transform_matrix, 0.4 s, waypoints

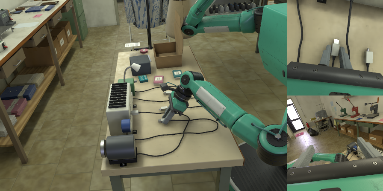R 440 -78 467, 58 81 -7, 81 -59 -6, 110. L 661 111 16, 52 -5 -85, -10 -99 0, 22. Camera 794 975 683, -5 -85 -53, -99 11 -8
right matrix: 0.090 0.807 0.584 0.440 0.023 -0.588 0.809 -0.078 0.996 -0.060 -0.071 0.467; gripper: 0.110
left matrix: 0.845 -0.102 0.525 0.661 -0.087 -0.995 -0.054 0.111 0.527 0.000 -0.850 0.016; gripper: 0.022

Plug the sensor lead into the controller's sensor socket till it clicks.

right matrix: 0.090 0.807 0.584 0.439 0.024 -0.588 0.809 -0.078 0.996 -0.059 -0.072 0.467
left matrix: 0.845 -0.103 0.525 0.660 -0.088 -0.995 -0.054 0.111 0.528 0.000 -0.849 0.024; gripper: 0.000
